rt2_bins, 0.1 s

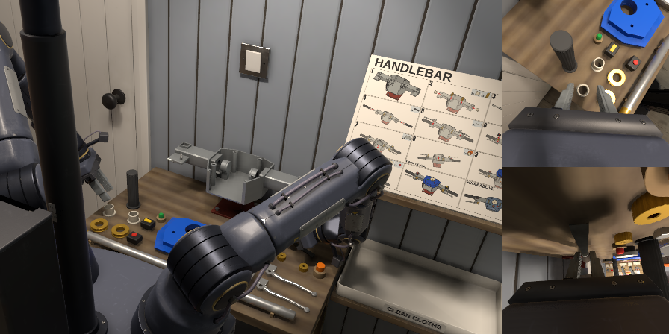R 561 -189 29, 21 79 -58, -97 26 0, 16. L 428 310 77, 23 -45 -87, -86 -51 3, 44. Base. Camera -472 -458 850, 81 31 -50, 40 -91 9

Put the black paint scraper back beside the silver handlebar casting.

0 128 128 126 128 128 128 254 128 128 128 129 127 128 153 128 128 128
